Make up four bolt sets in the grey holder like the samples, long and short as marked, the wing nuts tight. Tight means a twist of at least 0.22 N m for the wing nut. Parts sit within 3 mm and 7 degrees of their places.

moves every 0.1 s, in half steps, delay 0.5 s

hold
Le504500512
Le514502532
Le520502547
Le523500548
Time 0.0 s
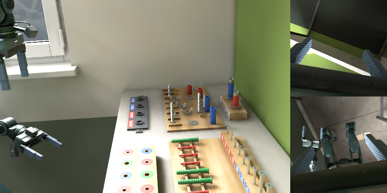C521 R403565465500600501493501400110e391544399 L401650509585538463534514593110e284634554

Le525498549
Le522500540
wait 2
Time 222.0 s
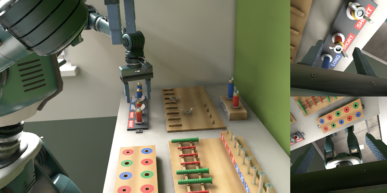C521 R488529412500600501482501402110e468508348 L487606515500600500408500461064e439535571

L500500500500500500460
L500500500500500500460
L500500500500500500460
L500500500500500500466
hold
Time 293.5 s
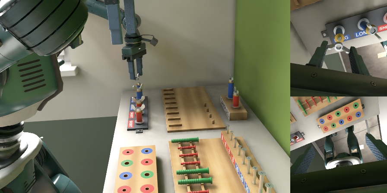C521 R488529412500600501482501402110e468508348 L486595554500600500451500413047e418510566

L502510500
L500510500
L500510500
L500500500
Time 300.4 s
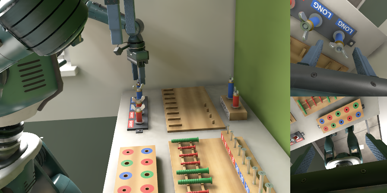C521 R488529412500600501482501402110e468508348 L487600553500600500448500586065e420516568

L500500500500500500460
L500500500500500500460
L500500500500500500463
hold
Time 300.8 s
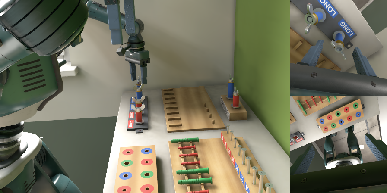C521 R488529412500600501482501402110e468508348 L487600553500600500443500582065e420516568

hold
hold
hold
L500500500500526500500
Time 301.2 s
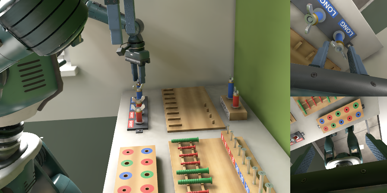C521 R488529412500600501482501402110e468508348 L487600553500600500444500583032e420516568

L500500500500572500500e495510503
L498500500500604500500
L498500500500616500500
L500500502500616500500
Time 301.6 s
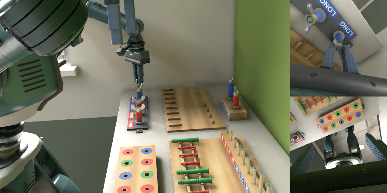C521 R488529412500600501482501402110e468508348 L487600553500600500444500583017e420516568

L500500502500616500500
L500500500500616500500
L500500500500618500500
L500500500500618498500e493510503
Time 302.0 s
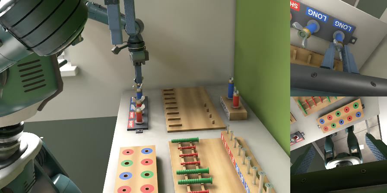C521 R488529412500600501482501402110e468508348 L487600553500600500506500600017e419518569

L500500500500616498500
L500500500500618500500
L502500500500616500500
L502500500500616498500
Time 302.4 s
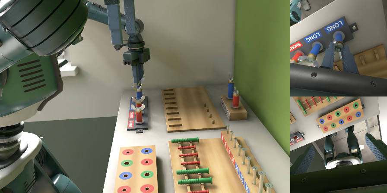C521 R488529412500600501482501402110e468508348 L487600553499600500579501561017e419519569

L500500500498616498500
L500500500498616500500
L500500500500618500500e500510502
L500500500500618498500
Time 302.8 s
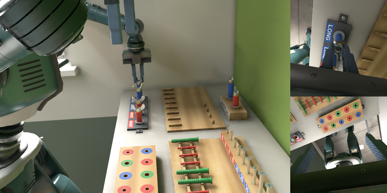C521 R488529412500600501482501402110e468508348 L487600553499600500598501480017e418520569

L500500500500618498500
L500500500500590500500
L500500500500546500500
hold
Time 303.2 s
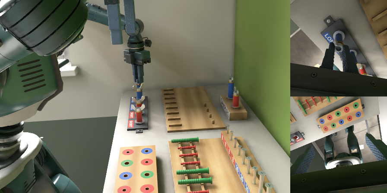C521 R488529412500600501482501402110e468508348 L487601553499600500550500413017e418521569

L500500500500502500500
hold
hold
L500500500500500500540
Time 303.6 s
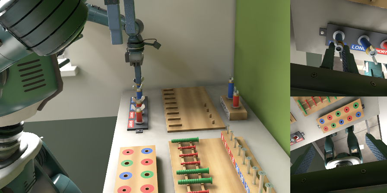C521 R488529412500600501482501402110e468508348 L487601553500600500489500401017e418521569

L500500500500500500540
L500500500500500500540
L500500500500500500534
hold
hold
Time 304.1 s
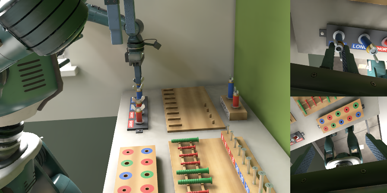C521 R488529412500600501482501402110e468508348 L487601553500600500488500401021e418521569

hold
hold
L500500500500474500500
L500500500500430500500
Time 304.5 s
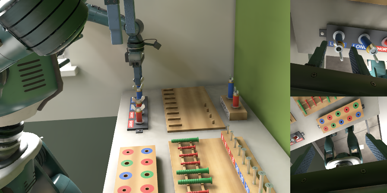C521 R488529412500600501482501402110e468508348 L487601553500600500488500401057e418521569

L500498500500398500500
L500498500500386500500e500502500
L500500500500384500500
L500502500500384500500
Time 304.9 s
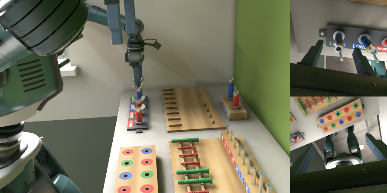C521 R488529412500600501482501402110e468508348 L487601553500600500495500400064e418521569

L500500500500384500500
L500500498500384500500
L500500500500384500500
L500500500500384502500e502500500
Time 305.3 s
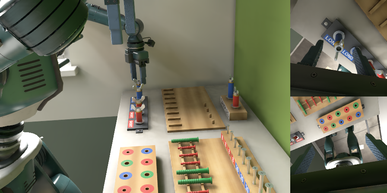C521 R488529412500600501482501402110e468508348 L487600553500600500567500426064e418521569

L500500500500384502500
L500500500500386500500
L500500500500386500500
L500500500500384500500
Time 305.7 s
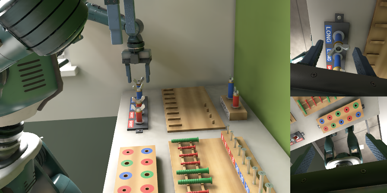C521 R488529412500600501482501402110e468508348 L487601553500600500600500502064e418519569

L500500500500384500500e500498500
L500500500500384500500
L500500500500386500500
L500500500500384500500
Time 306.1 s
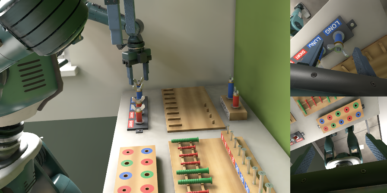C521 R488529412500600501482501402110e468508348 L487600553500600500565500576064e419518569

L500500500500384502500
L500500500500384500500
L500500500500384500500e498500500
L500500500500384500500
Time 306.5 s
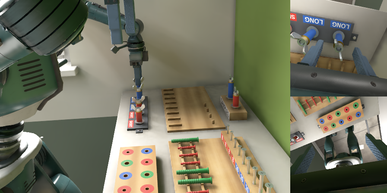C521 R488529412500600501482501402110e468508348 L487600553500600500486500599064e419517569

L500500500500384500500
L500500500500386500500
L500500500500384500500
L500500500500384502500
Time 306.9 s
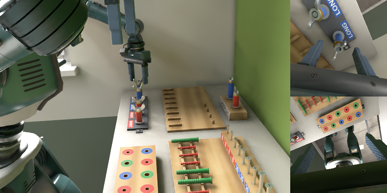C521 R488529412500600501482501402110e468508348 L487600553500600500416500554064e419516568

L500500500500386500500
L500500500500384500500e500496498
L500500500500410500500
L500500500500454500500
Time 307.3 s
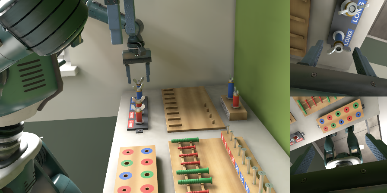C521 R488529412500600501482501402110e468508348 L487600553500600500404500473064e420515568

hold
hold
L500500500500502500460
L500500500500500500460
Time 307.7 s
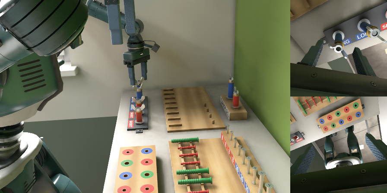C521 R488529412500600501482501402110e468508348 L487600553500600500451500413064e421514567

L500500500500500500460
L500500500500500500461
hold
hold
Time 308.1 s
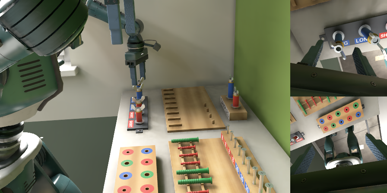C521 R488529412500600501482501402110e468508348 L487600553500600500455500411061e421513567

hold
hold
L500500500500508500500
L500500500500548500495
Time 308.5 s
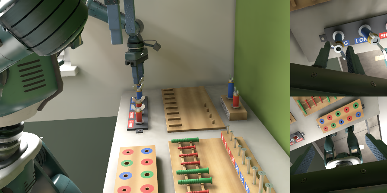C521 R488529412500600501482501402110e468508348 L487600553500600500456500410025e421513567

L500500500500590500500
L500500500500610500500
L500500500500614500500
L502500500500616500500
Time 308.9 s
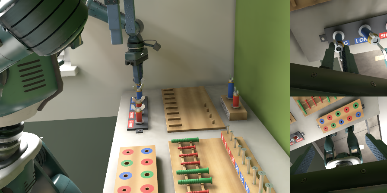C521 R488529412500600501482501402110e468508348 L487600553500600500454500411017e421513567

L502500500500614500500
L500500500500614500500e497510503
L500500500500614498500
L500500500498614498500
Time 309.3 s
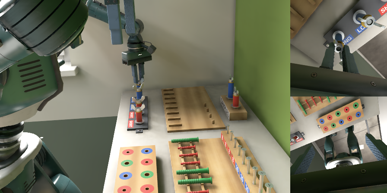C521 R488529412500600501482501402110e468508348 L487600553500600500406500465017e420514568

L502500500498616500500
L502500500500616500500
L502500500500616498500e495510503
L500500500500614498500
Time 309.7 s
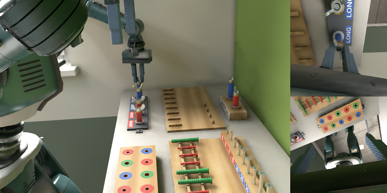C521 R488529412500600501482501402110e468508348 L487601553499600500411499546017e420516568

L500500500500614500500
L500500500500614500500
L500500500500614500500
L500500500500614500500
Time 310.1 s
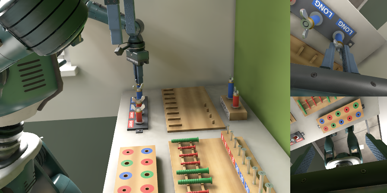C521 R488529412500600501482501402110e468508348 L487601553500600500476500597017e419517569

L500500500500616500500e500510502
L500500500500616498500
L500500500500614498500
L500500500500614500500
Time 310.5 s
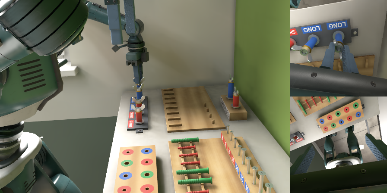C521 R488529412500600501482501402110e468508348 L487601553500600500556500583017e419518569

L500500500500614500500
L500500500500616500500
L500500500500616500500e495512503
L500500500500616500500
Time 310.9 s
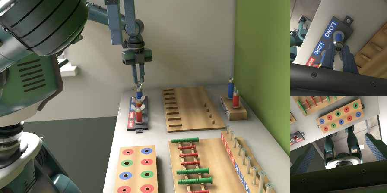C521 R488529412500600501482501402110e468508348 L487601553500600500599500513017e418520569

L500500500500616498500
L500500500498616498500
L500500500500606500500
L500500500500568500500
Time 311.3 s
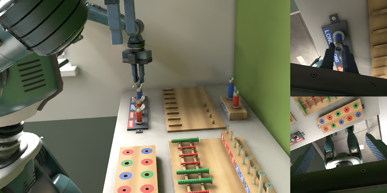C521 R488529412500600501482501402110e468508348 L487601553499600500576501435017e418521569

L500500500500526500500
hold
hold
L500500500500500500540
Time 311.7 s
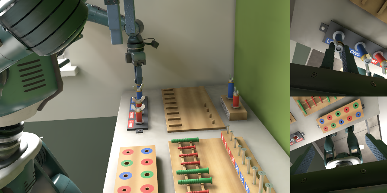C521 R488529412500600501482501402110e468508348 L487601553500600500504500400017e418521569

L500500500500500500540
L500500500500500500540
L500500500500500500537
hold
hold
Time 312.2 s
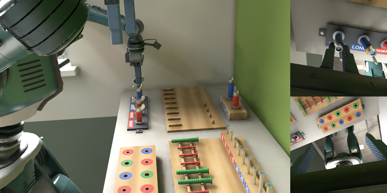C521 R488529412500600501482501402110e468508348 L487601553500600500493500400017e418521569

hold
hold
L500500500500492500500
L500500500500454500500
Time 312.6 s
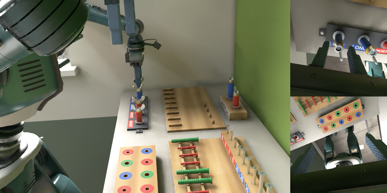C521 R488529412500600501482501402110e468508348 L487601553500600500493500400049e418521569

L500500500500412500500
L500500500500390500500
L500500500500386500500e500502500
L502500500500384500500
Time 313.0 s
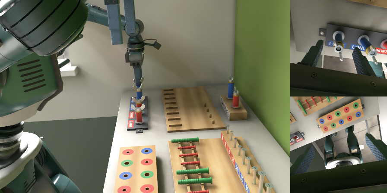C521 R488529412500600501482501402110e468508348 L487601553500600500493500400064e418521569

L502500500500384500500
L500500500500386502500
L500500500500386502500
L500500500500386500500
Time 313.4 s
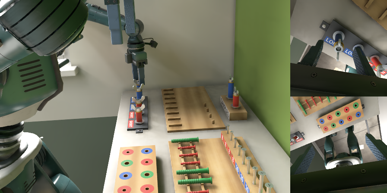C521 R488529412500600501482501402110e468508348 L487601553500600500554500416064e418521569

L500500500500386500500e498500500
L498500500500386500500
L500500500500386500500
L500500500500384502500
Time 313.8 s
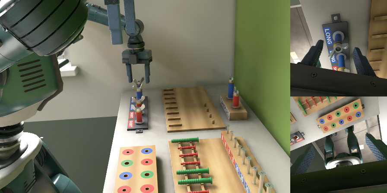C521 R488529412500600501482501402110e468508348 L487601553500600500599500484064e419520569

L500500500500384502500
L500500500500386500500
L500500500500386500500e500498500
L500500500500386500500
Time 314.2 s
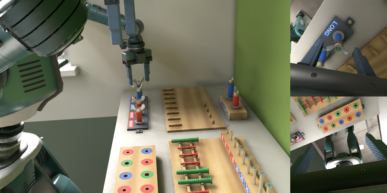C521 R488529412500600501482501402110e468508348 L487601553500600500578500563064e419519569

L500500500500384500500
L500500500500386502500
L500500500500386502500
L500500500500384500500e502498498
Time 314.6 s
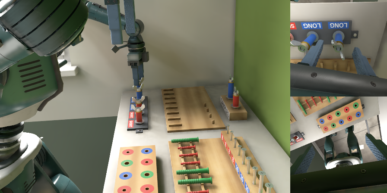C521 R488529412500600501482501402110e468508348 L487601553500600500505500600064e419518569

L500500500500386500500
L500500500500386500500
L500500500500384500500
L500500500500386500500
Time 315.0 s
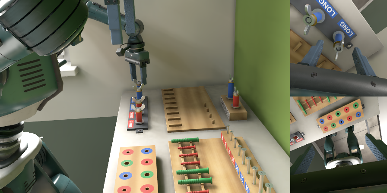C521 R488529412500600501482501402110e468508348 L487601553500600500429500570064e420516568

L500500500500386500500e502498498
L500500500500384502500
L500500500500394502500
L500500500500432500500
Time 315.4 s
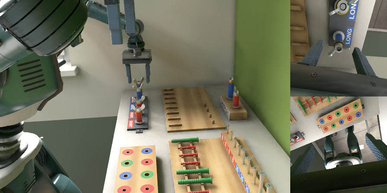C521 R488529412500600501482501402110e468508348 L487601553500600500400500494064e420515568

L500500500500474500500
hold
L500500500
L500500500500500500460
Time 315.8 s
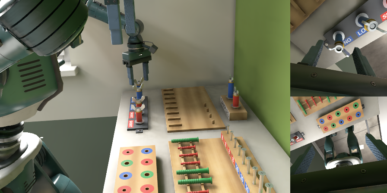C521 R488529412500600501482501402110e468508348 L487601553499600499438499422064e421514567

L500500500500500500460
L500500500500500500460
L500500500500500500460
hold
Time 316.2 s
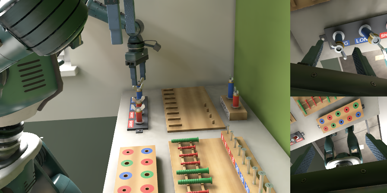C521 R488529412500600501482501402110e468508348 L487601554499600499455499411064e421514567

hold
hold
hold
L500500500500508500500
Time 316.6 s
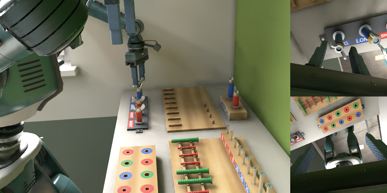C521 R488529412500600501482501402110e468508348 L487601554499600499455499411039e421514567

L500500500500548500500
L500500500500588498500
L500500500500610498500
L500500500500612500500
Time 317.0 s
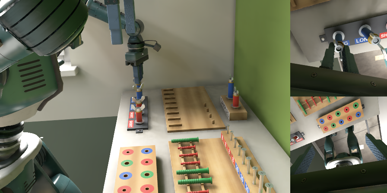C521 R488529412500600501482501402110e468508348 L487601553500600499455499411017e421514567

L500500500500614500500e499514504
L500500500500614500500
L500500500500616498500
L500500500500616498500
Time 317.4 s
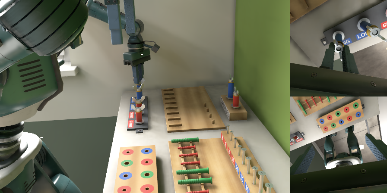C521 R488529412500600501482501402110e468508348 L487601553500600500422500437017e420514568

L502500500500614500500
L502500500500614500500
L502500500500612500500
L500500500498614500500e495510503
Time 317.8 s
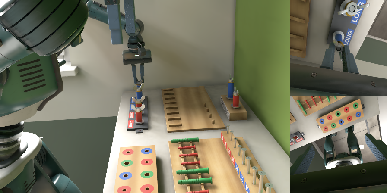C521 R488529412500600501482501402110e468508348 L487601553499600500401499516017e420516568

L500500500498614500500
L500500500500614498500
L500500500500614498500
L500500500500614500500
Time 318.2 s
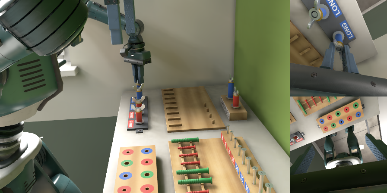C521 R488529412500600501482501402110e468508348 L487601553499600500446500584017e420517568

L500500500500614500500
L500500500500614500500e500510502
L500500500500616500500
L500500500500614500500
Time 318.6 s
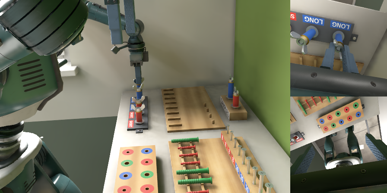C521 R488529412500600501482501402110e468508348 L487601553500600500526500597017e419518569

L500500500500614498500
L500500500500614498500
L500500500500614500500
L500500500500614500500e498510502
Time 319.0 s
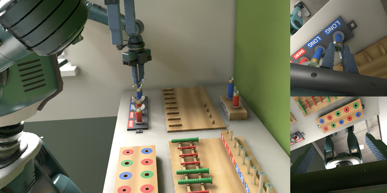C521 R488529412500600501482501402110e468508348 L487601553499600500589501546017e419520569

L500500500500614500500
L500500500500614500500
L500500500500614500500
L500500500498606500500
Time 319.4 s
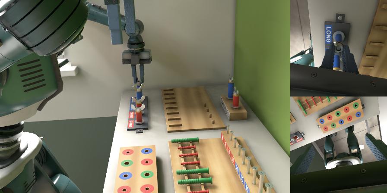C521 R488529412500600501482501402110e468508348 L487601553500600500594500465017e419520569

L500500500498570500500
hold
L500500500500504500500
hold
